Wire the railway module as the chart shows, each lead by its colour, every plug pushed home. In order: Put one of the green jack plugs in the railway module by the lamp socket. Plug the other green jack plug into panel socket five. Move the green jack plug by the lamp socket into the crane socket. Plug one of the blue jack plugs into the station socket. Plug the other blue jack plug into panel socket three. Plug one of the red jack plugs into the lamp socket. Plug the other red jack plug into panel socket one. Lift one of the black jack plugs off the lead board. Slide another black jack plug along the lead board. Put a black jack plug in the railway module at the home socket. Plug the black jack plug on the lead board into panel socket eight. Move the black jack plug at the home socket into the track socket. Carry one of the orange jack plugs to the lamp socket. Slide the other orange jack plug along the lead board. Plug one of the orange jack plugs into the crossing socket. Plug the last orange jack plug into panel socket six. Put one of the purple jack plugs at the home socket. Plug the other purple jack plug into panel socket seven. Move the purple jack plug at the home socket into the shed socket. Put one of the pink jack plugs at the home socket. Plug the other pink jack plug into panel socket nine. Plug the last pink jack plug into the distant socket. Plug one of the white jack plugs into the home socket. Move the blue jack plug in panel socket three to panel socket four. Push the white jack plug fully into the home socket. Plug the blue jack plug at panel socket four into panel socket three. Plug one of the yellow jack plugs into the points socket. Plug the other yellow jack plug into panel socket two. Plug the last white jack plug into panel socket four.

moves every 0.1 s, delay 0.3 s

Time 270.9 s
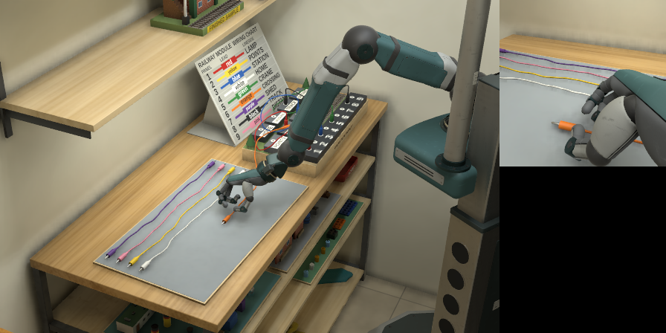C531 R488810700468581451416501555011t517529607i518565608m506544575e573693715

R501507500500500500500
hold
hold
hold
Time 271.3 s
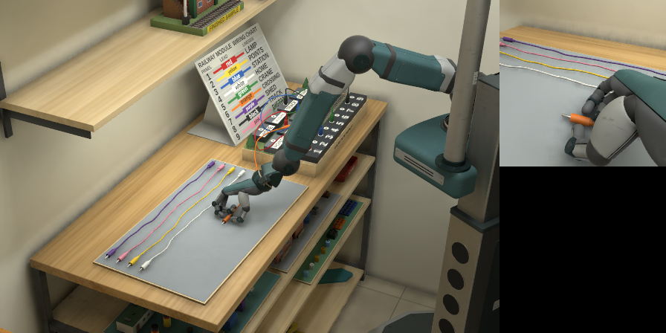C531 R487815698470582451415500553010t517529607i518565608m506544574e572698715

Rt500505500i501495500
hold
hold
Ri500495500
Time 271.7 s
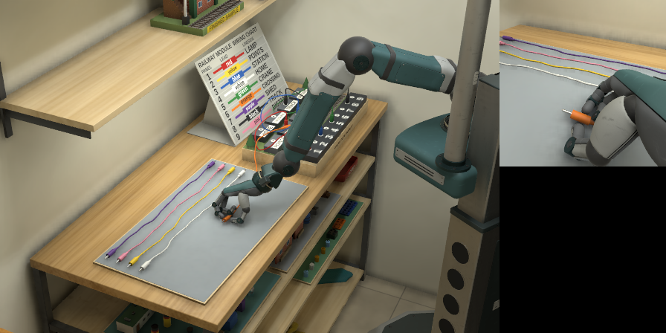C531 R487816698470582451415500553010t518529607i518565608m506544574e572698715

Ri500495500
Rt499502500i499500500
R500501500t499499499i500499499m500500499
Rm500500498
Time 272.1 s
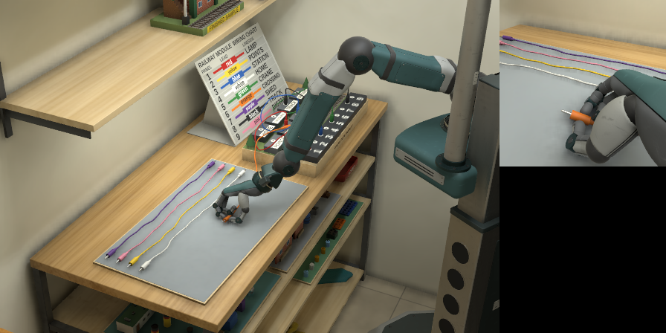C531 R487816698470582451415500553003t518534607i518559608m506544574e572698715

R500501500499501501500t500500499i501498499m500500497
R501502500494505504500i500498500
R501502500488509508500
R501502500486510510500m500500499
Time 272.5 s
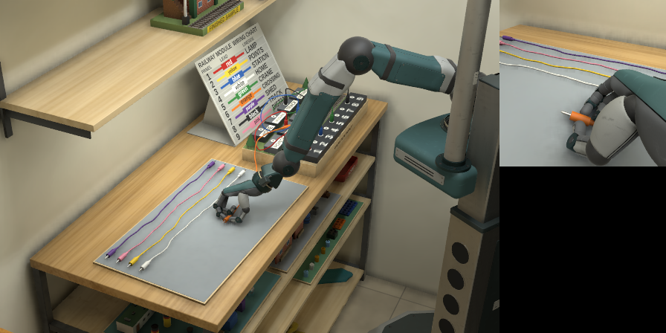C531 R487816698470582451415500553003t518533606i518558607m506544573e572698715

R501502500487508510500
R501502500491505507500
hold
hold
